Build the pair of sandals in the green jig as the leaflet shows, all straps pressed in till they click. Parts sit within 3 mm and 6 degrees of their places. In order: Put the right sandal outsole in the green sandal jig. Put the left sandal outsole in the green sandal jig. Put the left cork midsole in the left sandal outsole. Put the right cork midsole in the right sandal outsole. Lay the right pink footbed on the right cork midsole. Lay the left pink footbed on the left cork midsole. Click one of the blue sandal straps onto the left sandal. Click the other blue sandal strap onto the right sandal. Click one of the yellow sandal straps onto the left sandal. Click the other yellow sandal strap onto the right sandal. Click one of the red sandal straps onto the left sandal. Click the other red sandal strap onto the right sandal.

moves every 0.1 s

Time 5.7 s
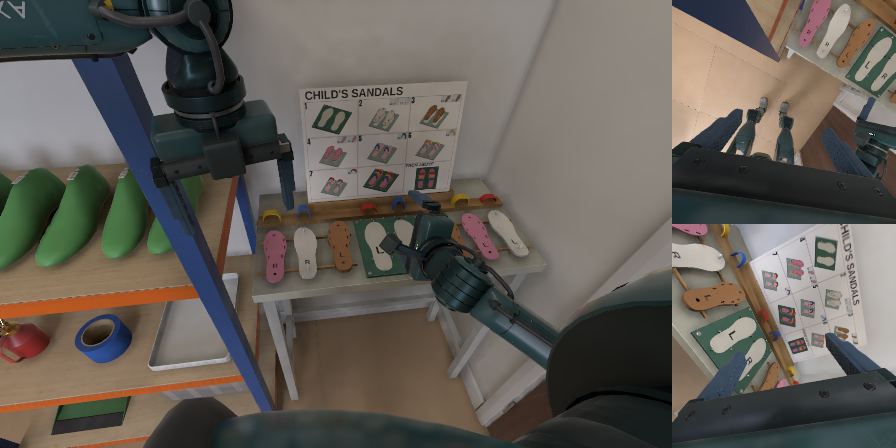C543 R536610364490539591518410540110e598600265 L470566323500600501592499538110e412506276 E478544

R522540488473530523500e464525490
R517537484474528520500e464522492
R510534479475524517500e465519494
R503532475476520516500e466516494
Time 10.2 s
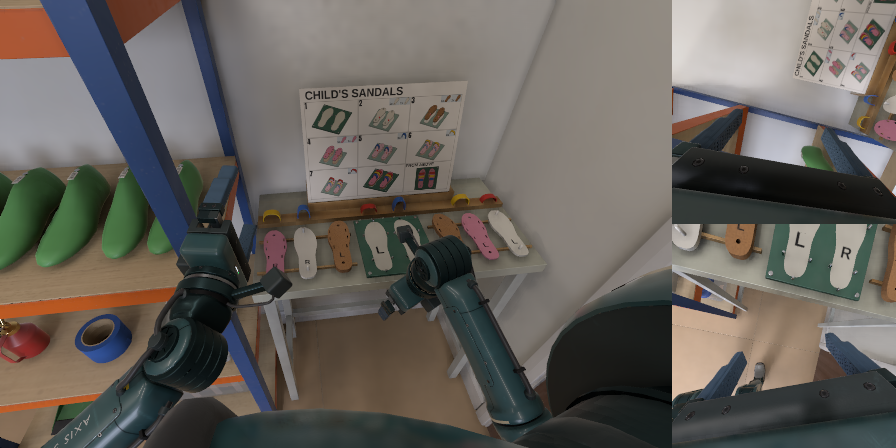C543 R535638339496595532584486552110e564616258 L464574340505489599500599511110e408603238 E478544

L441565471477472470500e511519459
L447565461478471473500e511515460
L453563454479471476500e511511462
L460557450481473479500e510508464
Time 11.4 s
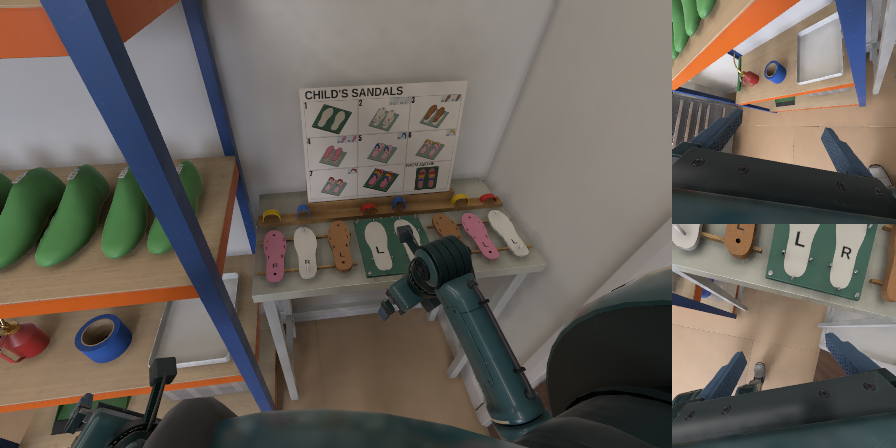C543 R535638339496595532584486552110e564616258 L424629284442569543574567494110e417610199 E478544

L497506483496493498500
L499503491498496499500
L499501496
hold
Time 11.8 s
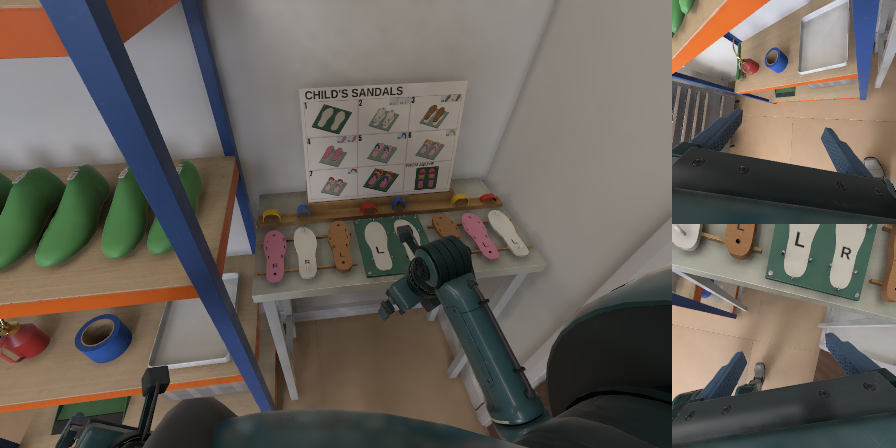C543 R535638339496595532584486552110e564616258 L423630280441571538575566496110e418610197 E478544

hold
L500500501
B501498499
B503495497
B506490494
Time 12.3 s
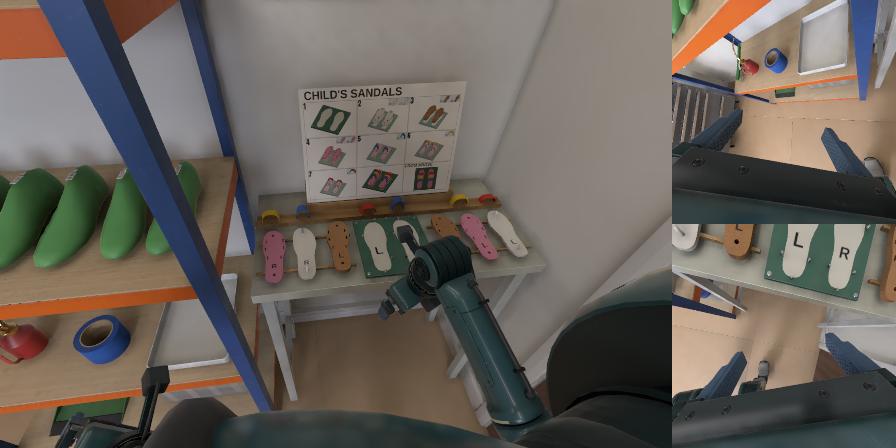C543 R535638339496595532584485552110e564616258 L423630280441571538575566496110e418610197 E478544

B509485491
B513480488
B515476486
B517473483
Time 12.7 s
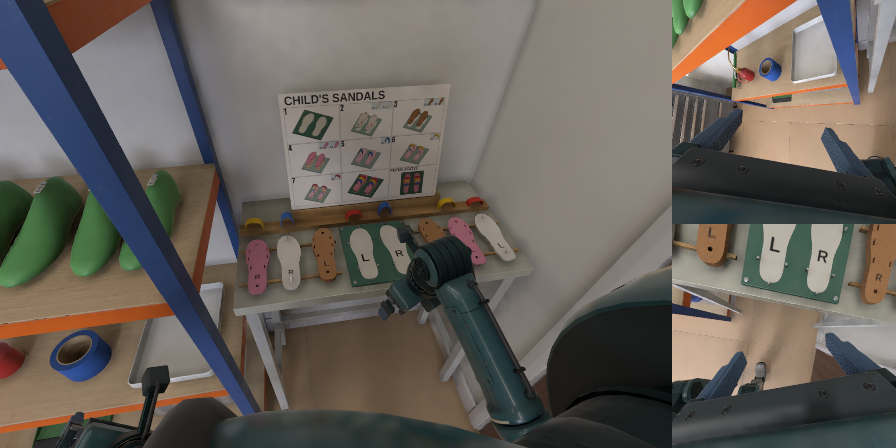C543 R535638339496595532584485552110e566616259 L423630280441571539575566496110e419610199 E478544

B519470481
B522466479
B523464478
R500501501 B523463477
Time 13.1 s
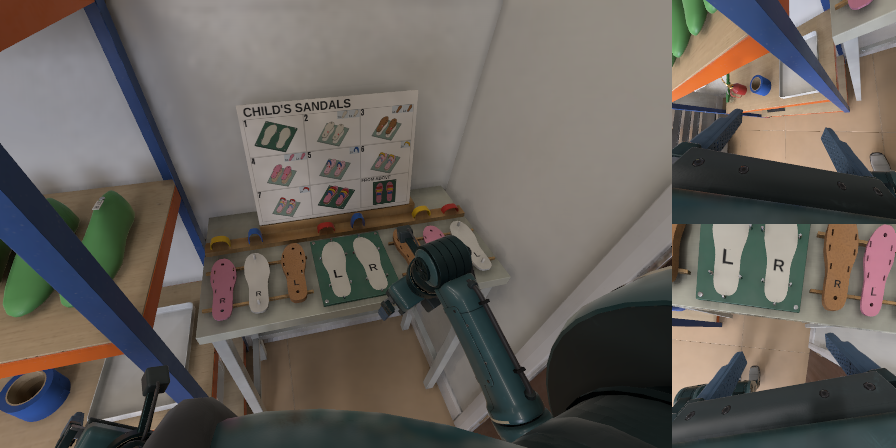C543 R535638339496595532584485552110e566616259 L423630280441571538575566496110e419610200 E478544

B524462477
B524461477
B524461477
B523463477
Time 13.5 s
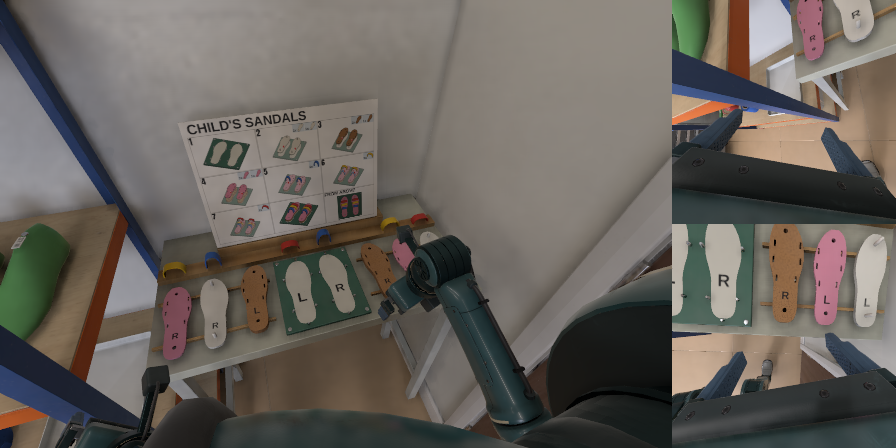C543 R535638339496595532584486552110e566616259 L423630280441571538575566496110e419610200 E478544

B522465478
B520467480
B519470482
B516474484
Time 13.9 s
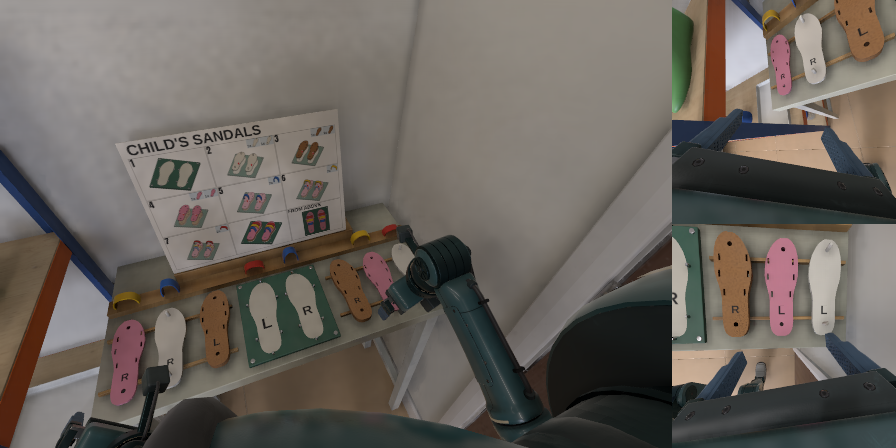C543 R534638339496595532584486552110e564616258 L423630280440571538575566496110e417610197 E478544

B514477486
B511482489
B509487492
B506492494
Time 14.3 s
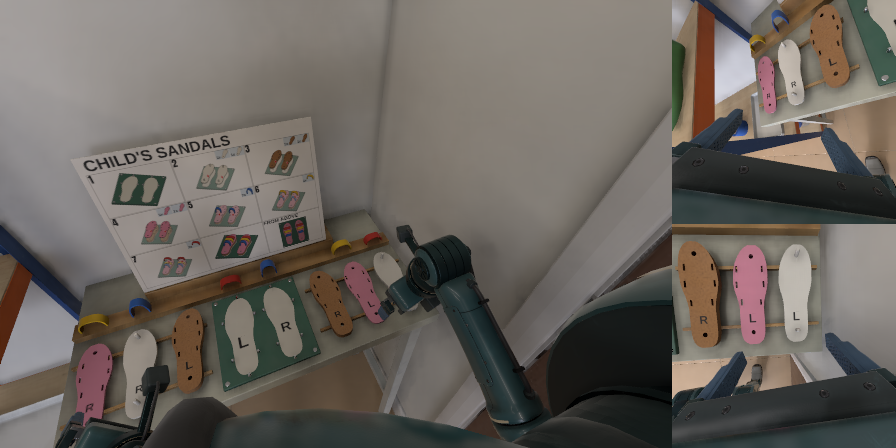C543 R534638339496595532584486552110e564616258 L423630280440571538575566496110e417610197 E478544

hold
hold
hold
E507500
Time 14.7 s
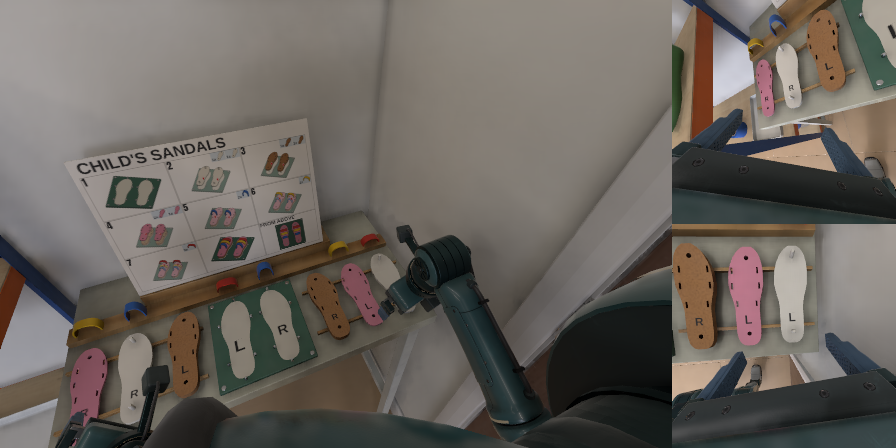C543 R534638339496595532584486552110e564616258 L423630280440571538575566496110e418610197 E478544

E529499
E557498
E578497
E579497
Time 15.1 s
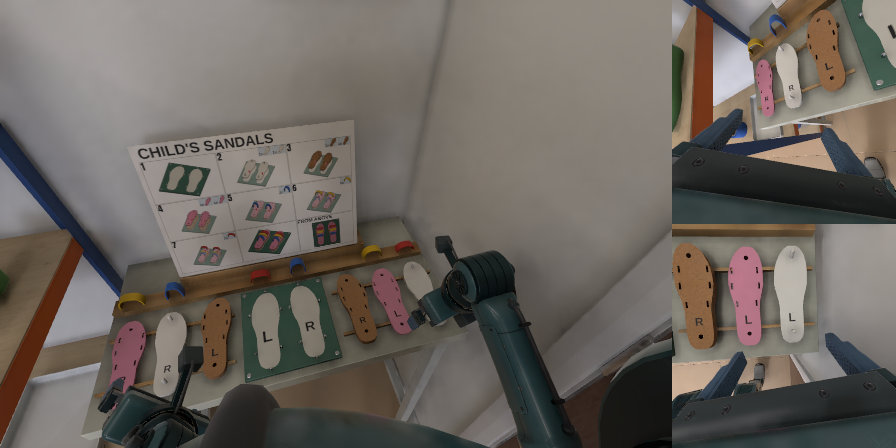C543 R554638331502595532592485536110e568616246 L434630293449571549573566482110e413610213 E488543

E558498
hold
hold
hold
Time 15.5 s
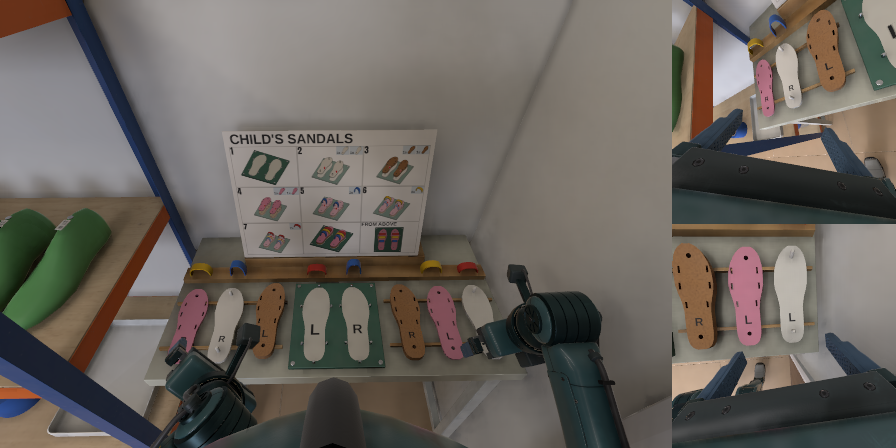C543 R573638318509595531597485517110e570616232 L447631305459571558568566468110e411611230 E500543

hold
hold
hold
R502503505498502501460 L499502504498498497500
R505506510495504503460 L498504508497496495500
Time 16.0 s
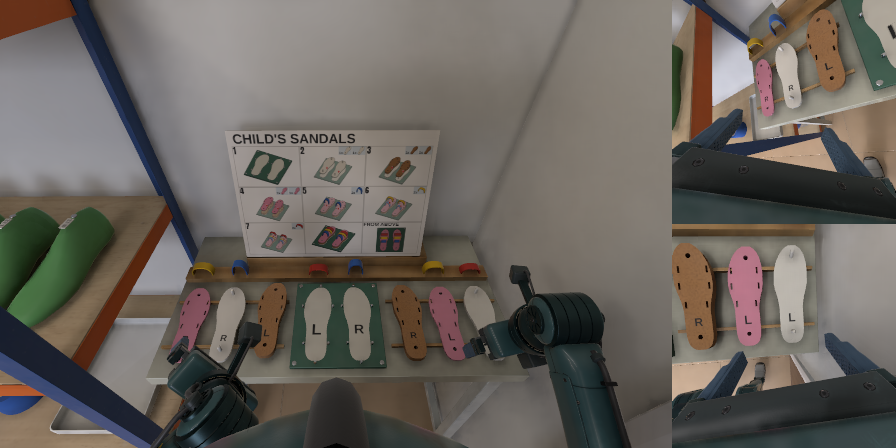C543 R573639318509595530598486516104e570616233 L447631306460572557570564468110e412611231 E500543

R508510517492506504460 L498506512495493492500
R510513521490507505461 L497508515493491489500
R510514523490508506500 L496508517493491488500
R510513522490508506500 L496509517493491488500
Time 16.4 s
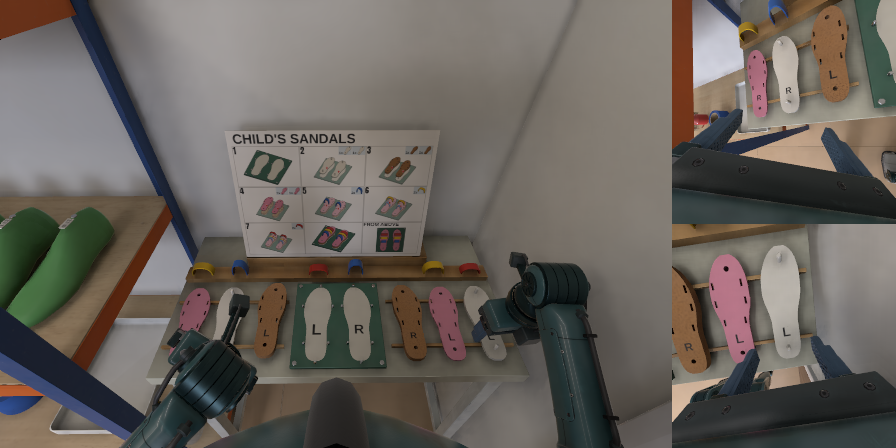C543 R577644326504599517600495507068e570615247 L446634312465582546581551472110e416613234 E500543

R508510518492506504500 L497508517493491488500
R506507513494504503500 L497508517493491488500
R504504506 L496508516493491488500
R502501502499501500500 L496508516493490488500
